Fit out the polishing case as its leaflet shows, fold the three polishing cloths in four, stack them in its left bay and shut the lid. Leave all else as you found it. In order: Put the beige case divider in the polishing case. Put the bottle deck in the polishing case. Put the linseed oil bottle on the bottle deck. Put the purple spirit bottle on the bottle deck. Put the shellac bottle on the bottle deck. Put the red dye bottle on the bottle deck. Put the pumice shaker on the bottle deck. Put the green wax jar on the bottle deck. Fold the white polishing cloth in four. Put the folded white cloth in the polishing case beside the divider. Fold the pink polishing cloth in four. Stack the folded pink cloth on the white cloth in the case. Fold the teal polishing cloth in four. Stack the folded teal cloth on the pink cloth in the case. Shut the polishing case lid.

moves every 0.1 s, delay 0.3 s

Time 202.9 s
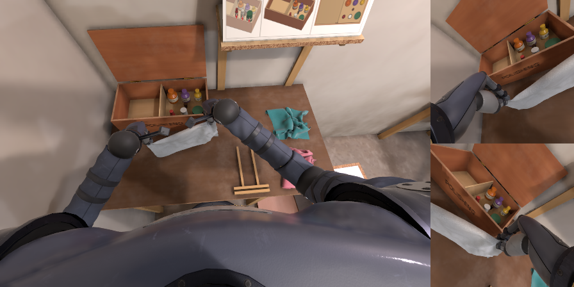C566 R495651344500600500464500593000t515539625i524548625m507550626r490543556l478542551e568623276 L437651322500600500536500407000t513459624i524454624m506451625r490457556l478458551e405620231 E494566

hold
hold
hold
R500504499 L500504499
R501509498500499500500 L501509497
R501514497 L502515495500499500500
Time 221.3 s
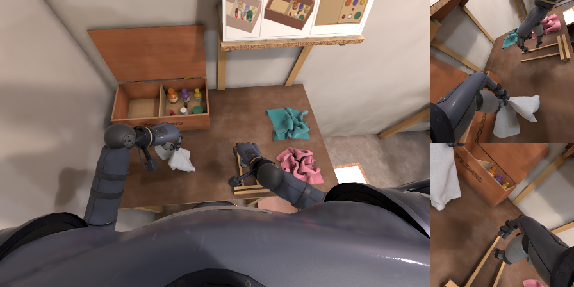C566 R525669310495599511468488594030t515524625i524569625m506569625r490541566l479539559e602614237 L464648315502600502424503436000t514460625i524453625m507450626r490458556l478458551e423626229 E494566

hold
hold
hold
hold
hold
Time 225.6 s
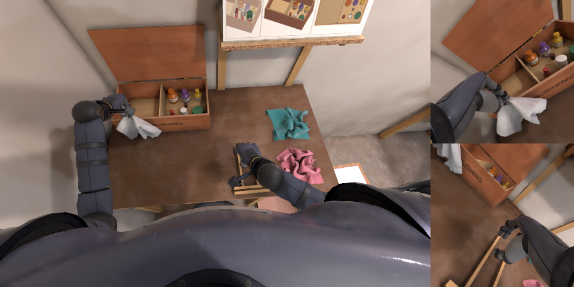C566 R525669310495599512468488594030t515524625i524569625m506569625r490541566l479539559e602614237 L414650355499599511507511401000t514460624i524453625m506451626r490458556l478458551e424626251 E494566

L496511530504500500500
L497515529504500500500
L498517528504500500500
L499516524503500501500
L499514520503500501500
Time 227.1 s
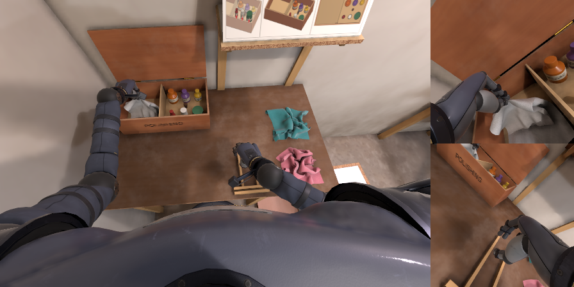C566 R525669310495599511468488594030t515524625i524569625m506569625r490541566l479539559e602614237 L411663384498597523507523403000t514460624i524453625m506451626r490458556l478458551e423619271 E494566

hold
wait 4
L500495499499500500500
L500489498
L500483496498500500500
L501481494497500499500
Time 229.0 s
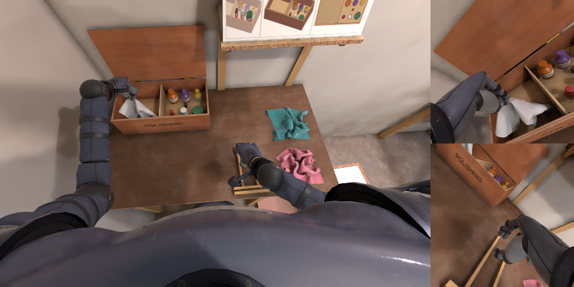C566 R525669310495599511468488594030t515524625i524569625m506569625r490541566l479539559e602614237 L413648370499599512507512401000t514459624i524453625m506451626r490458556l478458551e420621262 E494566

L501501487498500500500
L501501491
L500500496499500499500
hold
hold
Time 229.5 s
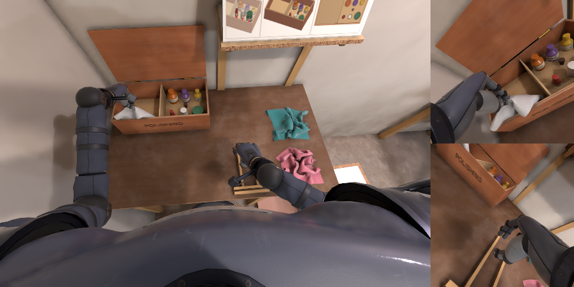C566 R525669310495599511468488594030t515524625i524569625m506569625r490541566l479539559e602614237 L413649361499600508507508401000t514459624i524453625m506451626r490458556l478458551e420623256 E494566

hold
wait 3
L500504502
L500508505501500500500
L499512509
L499515512502500501500
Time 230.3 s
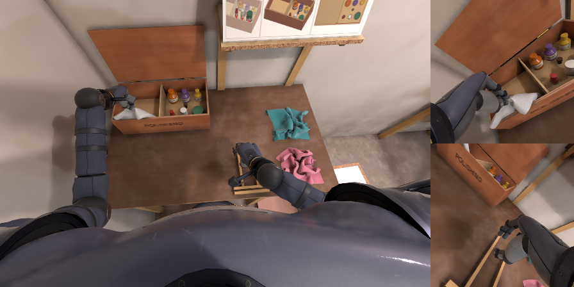C566 R525669310495599511468488594030t515524625i524569625m506569625r490541566l479539559e602614237 L413649360500600507507507401000t514459624i524453625m506451626r490458556l478458551e419623256 E494566

L499517514
L499516515502500500500
L499515515503500500500
L499515515503500500500
L499515515503500500500
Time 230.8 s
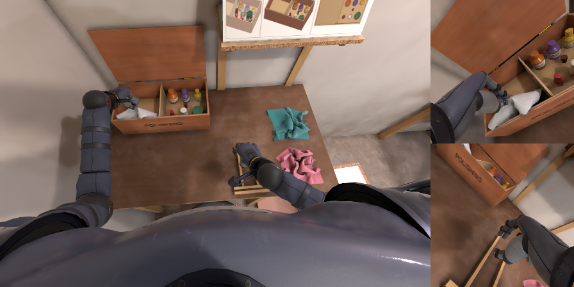C566 R525669310495599511468488594030t515524625i524569625m506569625r490541566l479539559e602614237 L413657366499600509507509401000t514459624i524453625m506451626r490458556l478458551e421622260 E494566

L499515515
L499515515503499500500
L498515516503500501500
L499514516503500501500
L499514515503500500500
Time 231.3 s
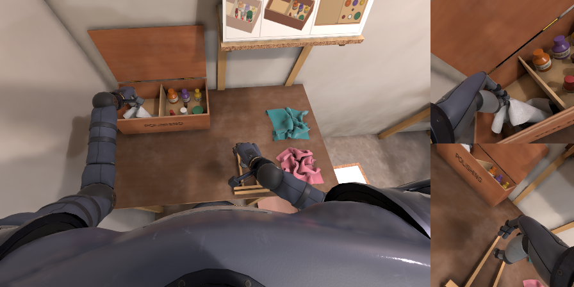C566 R525669310495599511468488594030t515524625i524569625m506569625r490541566l479539559e602614237 L412665375499599513507513401000t514459624i524453625m506451626r490458556l478458551e422621266 E494566

L499515515e495492514
L498514516503500500500e495491516
L497515515503499501500e500491517
L499516515503500500500
L500515515503500500500
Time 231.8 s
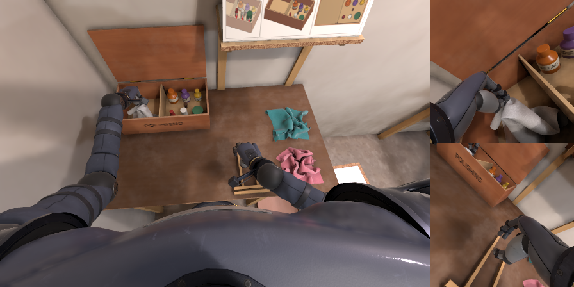C566 R525669310495599511468488594030t515524625i524569625m506569625r490541566l479539559e602614237 L411673383499598518507518402000t514459624i524453625m506451626r490458556l478458551e422616274 E494566

L500515514
L500515511502500500500
L499513508502500500500
L499511505
L499507504501500501500
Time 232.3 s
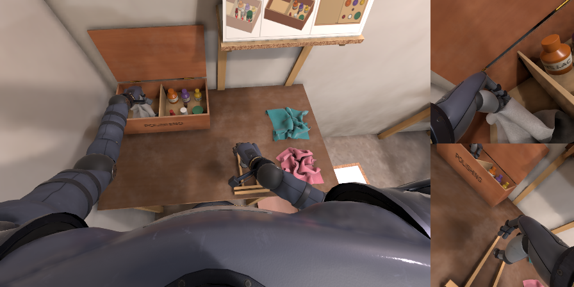C566 R525669310495599512468488594030t515524625i524569625m506569625r490541566l479539559e602614237 L411681391499598522507522403000t514460624i524453625m506451626r490458556l478458551e423609285 E494566

L499503502
hold
hold
hold
hold
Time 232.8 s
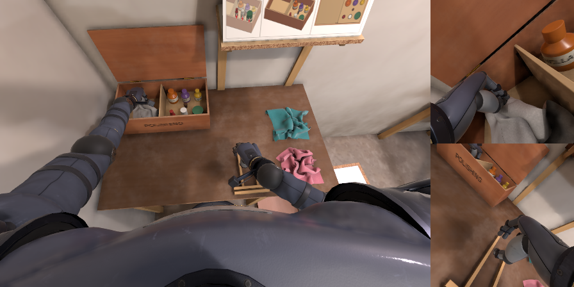C566 R525669310495599511468488594030t515524625i524569625m506569625r490541566l479539559e602614237 L411685394498597524506524403000t514460624i524453625m506451626r490458556l478458551e424604291 E494566

L501493496
L502485492499500499500
L501475486498499499500
L500467483498499500500
L501464481497500500500
L503463482497500500500
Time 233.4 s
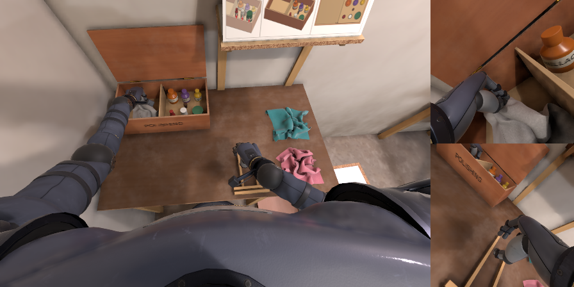C566 R525669310495599511468488594030t515524625i524569625m506569625r490541566l479539559e602614237 L411681391499597523506523403000t514460624i524453625m506451626r490458556l478458551e422612282 E494566

L504464482497500500500
L504465482496500499500
L504464482496500499500
L505464482496499499500
L507465482496499499500
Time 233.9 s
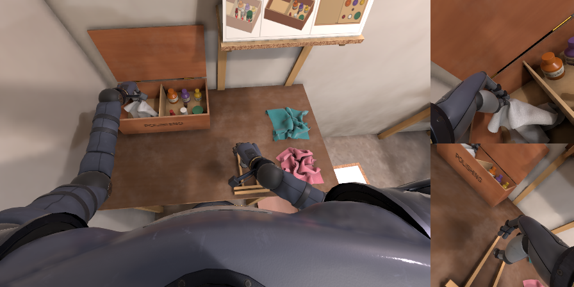C566 R525669310495599511468488594030t515524625i524569625m506569625r490541566l479539559e602614237 L412662381498598518508518402000t514459624i524453625m506451626r490458556l478458551e418618268 E494566

L509465482497499500500
L511466482497499500500
L514466482497499499500e496499499
L515466483497499499500
L516469482497499499500
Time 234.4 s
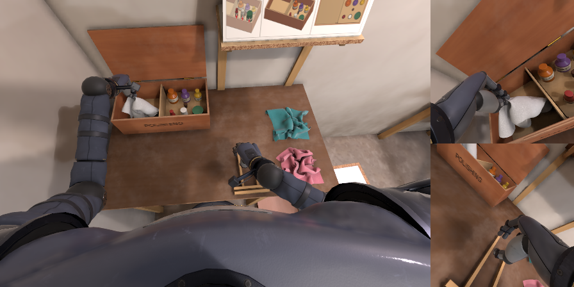C566 R525669310495599511468488594030t515524625i524569625m506569625r490541566l479539559e602614237 L415643371498599512510512401000t514459624i524453625m506451626r490458556l478458551e416619264 E494566

L520476479497502500500
L525485475497506500500
L527496473498509500500
L528504472498511499500
L528507471498512499500
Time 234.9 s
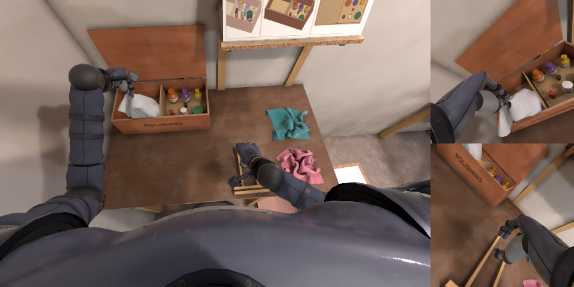C566 R525669310495599511468488594030t515524625i524569625m506569625r490541566l479539559e602614237 L424628360499600508511508401000t514459624i524453625m506451626r490458556l478458551e416620262 E494566

L527507472498511500500
L524507475498510500500
L520506480499509500500
L515504485499507500500
L511503489499505499500
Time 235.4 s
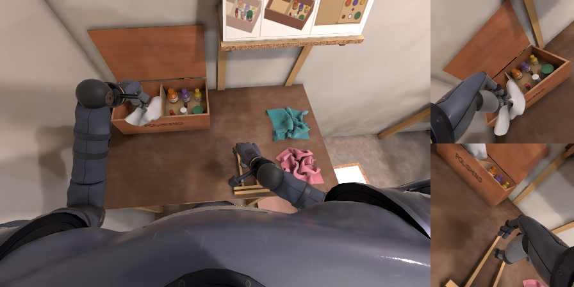C566 R525669310495599511468488594030t515524625i524569625m506569625r490541566l479539559e602614237 L439630344500600505492505400000t514459624i524453625m506451626r490458556l478458551e416623251 E494566

L506502494
hold
L500500500
hold
hold
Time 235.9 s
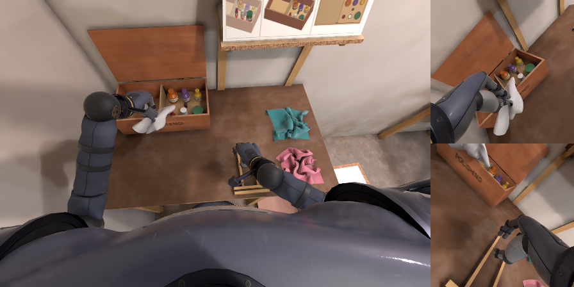C566 R525669310495599511468488594030t515524625i524569625m506569625r490541566l479539559e602614237 L445632338501600504483504402000t514459624i524453625m506451626r490458556l478458551e416624247 E494566

hold
hold
L501501497500502501500
L503504494500505501500
L504506490500507500500
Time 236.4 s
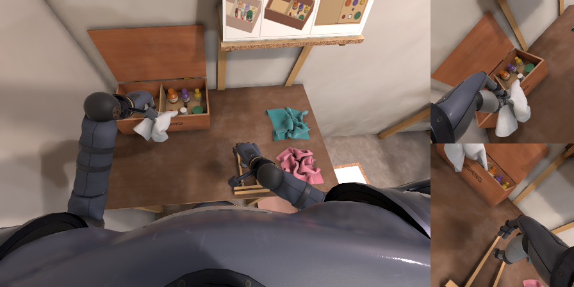C566 R525669310495599511468488594030t515524625i524569625m506569625r490541566l479539559e602614237 L445632338501600504483504402000t514459624i524453625m506451626r490458556l478458551e416624247 E494566

L505508486500509499500
L506509485500510500500
L506509485500510500500
L506508486500510500500
L506509486500511500500
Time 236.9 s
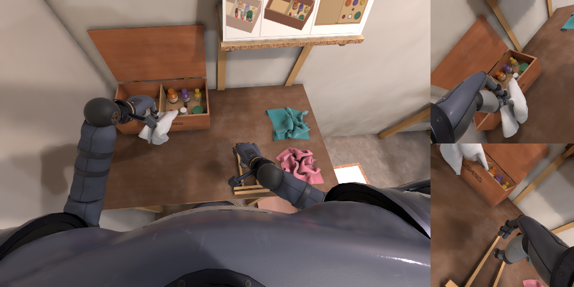C566 R525669310495599511468488594030t515524625i524569625m506569625r490541566l479539559e602614237 L446635333501600503472504404000t514459624i524453625m506451626r490458556l478458551e413623242 E494566

L506509486500511500500
L506509485500510499500
L506508485500510499500
L506509485500510500500
L506508486500510500500
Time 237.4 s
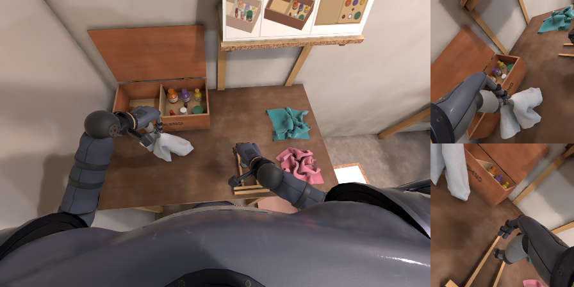C566 R525669310495599511468488594030t515524625i524569625m506569625r490541566l479539559e602614237 L450640326501600503454504411000t514459624i524453625m506451626r490458556l478458551e409621234 E494566

L506508486499510500500
L505509486500510500500
L506510486500510500500e496497490
L507510487500510500500
L508511488500510500500
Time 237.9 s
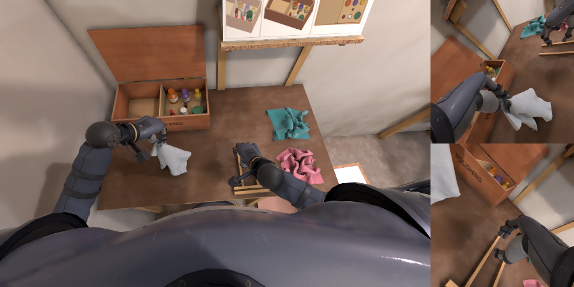C566 R525669310495599511468488594030t515524625i524569625m506569625r490541566l479539559e602614237 L453644318502600503438503421000t514459624i524453625m506451626r490458556l478458551e404619229 E494566

L509516493500510500500
L511521498500509499500
L514522503500508499500
L516522506500507499500
L518521508501505499500
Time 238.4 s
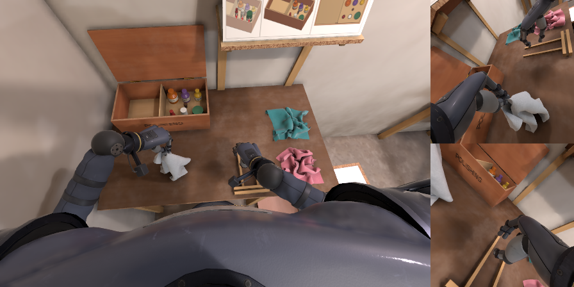C566 R525669310495599512468488594030t515524625i524569625m506569625r490541566l479539559e602614237 L457651312502600503425504434000t514459624i524453625m506450626r490458556l478458551e403618227 E494566

L519519509501504499500
L519518509501503498500
L519518510502503498500
L519519509502503498500
L519519510501503499500
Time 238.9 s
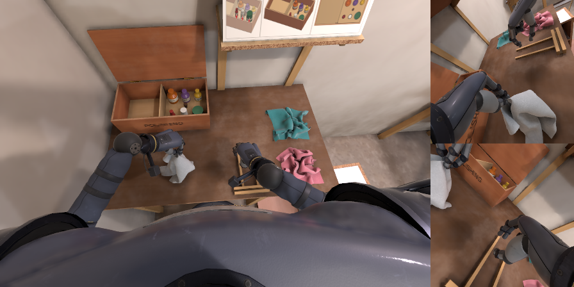C566 R525669310495599511468488594030t515524625i524569625m506569625r490541566l479539559e602614237 L467663316505600503419505442000t514459624i524453625m506450626r490458556l478458551e409622233 E494566

L520519509501504499500
L520518509501504498500
L519519509501503498500
L519519510502503498500e518505510
L519519509502503498500
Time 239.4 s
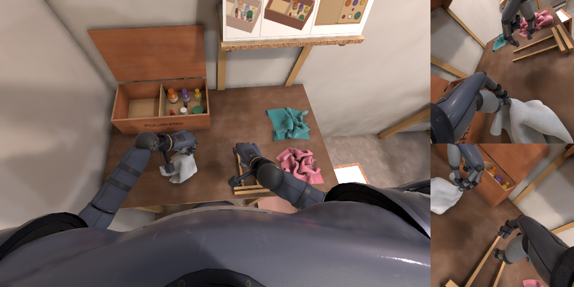C566 R525669310495599511468488594030t515524625i524569625m506569625r490541566l479539559e602614237 L477673321508600504415509447000t514459624i524453625m506450626r490458556l478458551e417625239 E494566

L518518509501503499500
L516516508501503499500
L514513507501503499500
L511510505501502499500
L508507503501502499500
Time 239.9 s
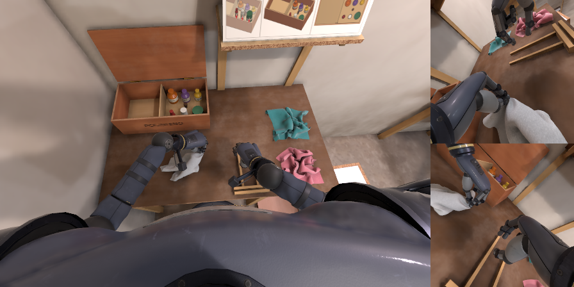C566 R525669310495599511468488594030t515524625i524569625m506569625r490541566l479539559e602614237 L487683326511599505413512452000t514459624i524453625m506450626r490458556l478458551e425627246 E494566

L504504502
L501501501
hold
hold
hold
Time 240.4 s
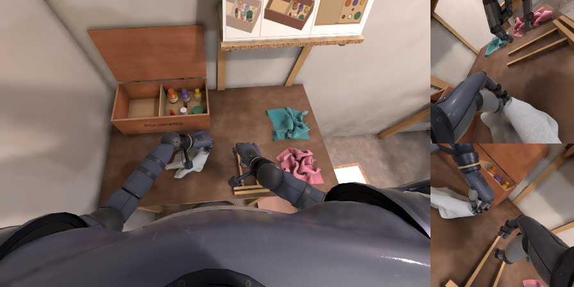C566 R525669310495599511468488594030t515524625i524569625m506569625r490541566l479539559e602614237 L492688329512599506412514455000t514459624i524453625m506450626r490458556l478458551e428627249 E494566

Lt507459475i493518490m497521485l500500501
Lt504480490i498502497m499505493r500502502l501501503
Lt502508499i501483502m500486499r500502505l501502507
Lt501519501i500478501m500481500r500502509l500502505
Lt501523501i499479500m500481500
Lt500514501i499489499m500490500l500500502
Lt500504500i500497500m500498500
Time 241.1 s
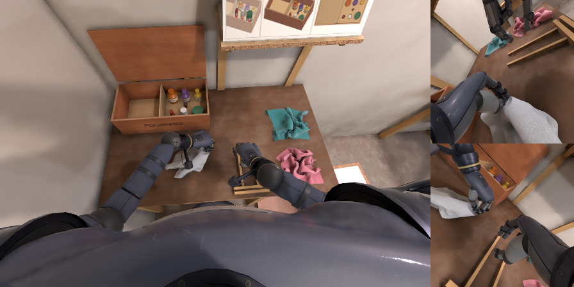C566 R525669310495599511468488594030t515524625i524569625m506569625r490541566l479539559e602614237 L492688329513599506412514455001t515459623i524443626m506442625r490460560l479460556e428627249 E494566

Li500501500
Lt500499500l500500501
Li500501500
hold
hold
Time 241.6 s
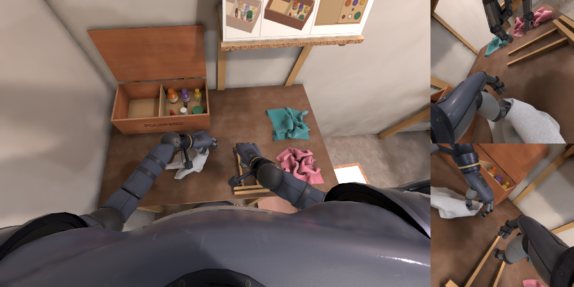C566 R525669310495599511468488594030t515524625i524569625m506569625r490541566l479539559e602614237 L492688329513599506412514455032t515477624i524429625m506429625r490460566l478461559e428627249 E494566

L498492499500499501500
L496483498499498502500
L491474497499495502500
L486470497499493502500
L480476496499490502500
L476485495498488501500
L473490495498487501500
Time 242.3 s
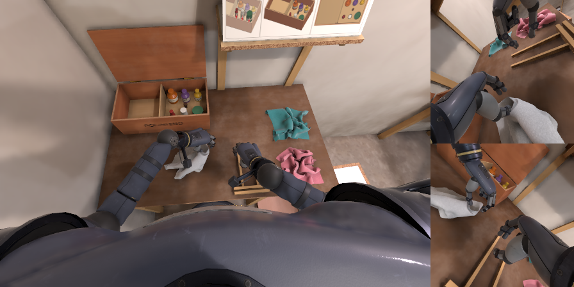C566 R525669310495599511468488594030t515524625i524569625m506569625r490541566l479539559e602614237 L488678327509599506414511449032t515477624i524430625m506429625r490460566l478461559e424626245 E494566

L473492496499487501500
L473493496500486501500e498500478
L474493496500486501500e500500479
L475493495499487501500e500499481
L474493496499487501500
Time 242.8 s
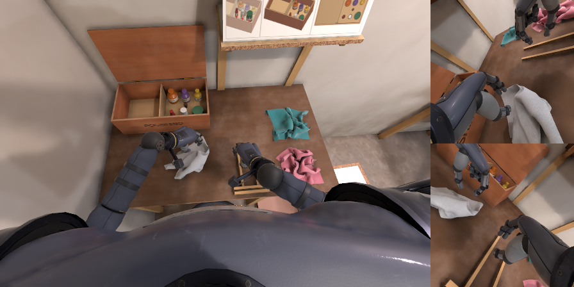C566 R525669310495599511468488594030t515524625i524569625m506569625r490541566l479539559e602614237 L474671325506600506429509430032t515477624i524430625m506429625r490460566l478461559e421626234 E494566

L473493496499486501500
L473493496499486501500
L474493495499487501500
L474493495499487501500
L475494495499487501500
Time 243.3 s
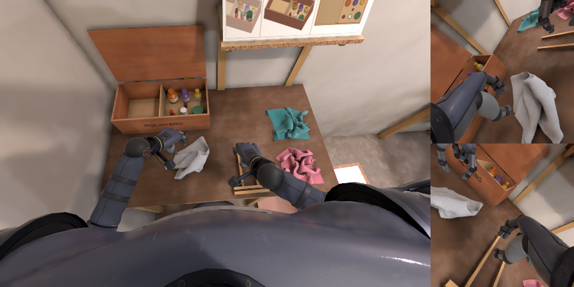C566 R525669310495599511468488594030t515524625i524569625m506569625r490541566l479539559e602614237 L459668323504600506449507414032t515477624i524430625m506429625r490460566l478461559e420625225 E494566

L476495495499487500500
L477497494499486500500
L478498494500486501500
L479499493500487501500
L480500493499487500500
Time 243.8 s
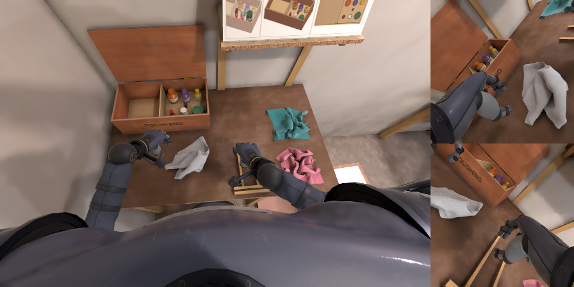C566 R525669310495599511468488594030t515524625i524569625m506569625r490541566l479539559e602614237 L446665320502600505472505404032t515477624i524430625m506429625r490460566l478461559e422624217 E494566

L480501493499487500500
L479500493499487501500
L482500494500488501500e506499492
L485500495500490500500e498497494
L488500496500492500500e497498496
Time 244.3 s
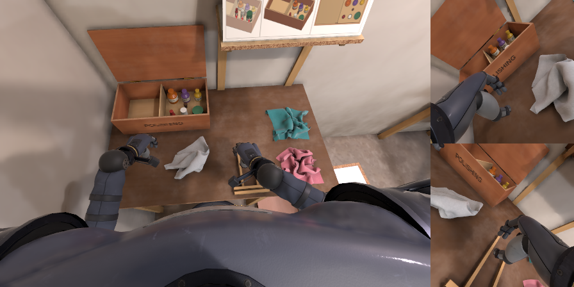C566 R525669310495599511468488594030t515524625i524569625m506569625r490541566l479539559e602614237 L435665316501600504496504400032t515477624i524430625m506429625r490460566l478461559e427624211 E494566

L491500497499495501500
hold
L499500500500499500500
L500500500
hold
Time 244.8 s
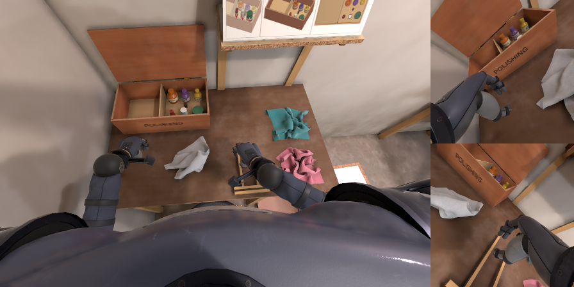C566 R525668310495599511468488594030t515524625i524569625m506569625r490541566l479539559e602614237 L429664314500600503508503400032t515477624i524430625m506429625r490460566l478461559e427623209 E494566

hold
L504504499t500503500i500497500m500497500
L509509498
L515514496e505499496
L518518495e501498495
L519520495e504499496
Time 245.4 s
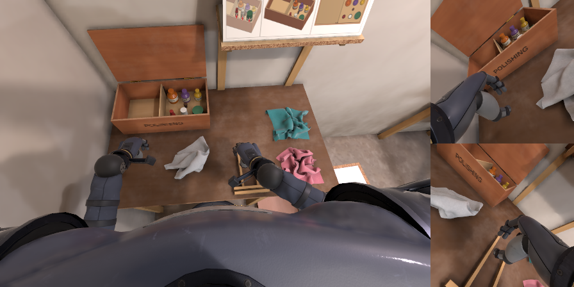C566 R525668310495599511468488594030t515524625i524569625m506569625r490541566l479539559e602614237 L431666314500600503509503400037t515479624i524427625m506427625r490460566l478461559e429623208 E494566

L520521494e505500497
L520521494e502499498
L519521495499500500500e498499500
L516522496e498500502
L513524498e502502503
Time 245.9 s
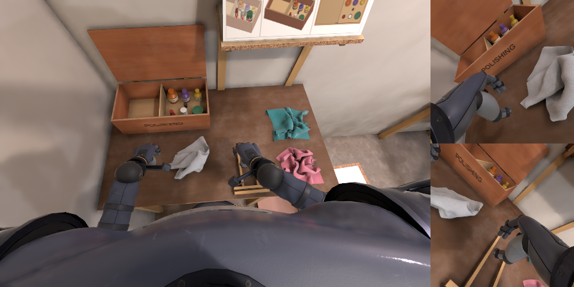C566 R525669310495599511468488594030t515524625i524569625m506569625r490541566l479539559e602614237 L441677311500600503509503400038t515480624i524427625m506426625r490460566l478461559e430623206 E494566

L509523499e500502504
L506519500e495501506
L504515500e496501505
L502511500
L502506500
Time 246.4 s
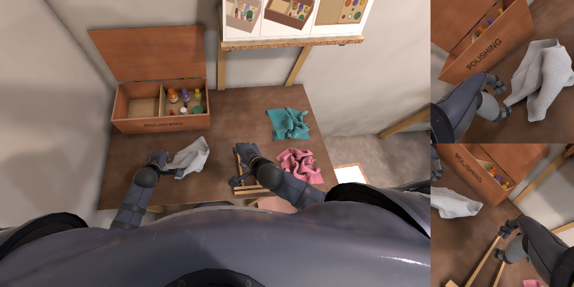C566 R525669310495599511468488594030t515524625i524569625m506569625r490541566l479539559e602614237 L447689310500600502509502400038t515480624i524427625m506426625r490460566l478461559e429623208 E494566

hold
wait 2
Lt501495500i500505500m500505500
hold
Li500505500m500505500
Lt501495500i500505500m500505500
